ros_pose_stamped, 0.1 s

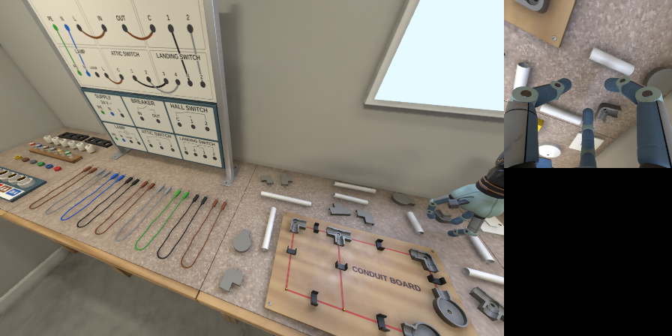R 457 -338 66, -1 0 -100, 98 -18 -1, 54, tips 0 -35 146, 30 17 146, -30 17 146. Base. Camera 70 224 543, 75 12 -65, 16 -99 0
pose: {position: {x: 0.4566, y: -0.3377, z: 0.0662}, orientation: {x: -0.767, y: -0.641, z: 0.003, w: 0.004}}
gripper: {position: 0.0536}
thumb: {thumb_x: 0.0000, thumb_y: -0.0350, thumb_z: 0.1465}
index: {index_x: 0.0304, index_y: 0.0172, index_z: 0.1463}
middle: {middle_x: -0.0299, middle_y: 0.0171, middle_z: 0.1462}
base: {forward: 0.0000, left: 0.0000, turn_left: 0.000}

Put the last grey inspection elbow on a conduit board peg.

pose: {position: {x: 0.4964, y: -0.3728, z: 0.0671}, orientation: {x: -0.669, y: -0.743, z: 0.004, w: -0.002}}
gripper: {position: 0.0541}
thumb: {thumb_x: 0.0000, thumb_y: -0.0358, thumb_z: 0.1464}
index: {index_x: 0.0303, index_y: 0.0179, index_z: 0.1464}
middle: {middle_x: -0.0299, middle_y: 0.0179, middle_z: 0.1462}
base: {forward: -0.0001, left: 0.0000, turn_left: 0.000}
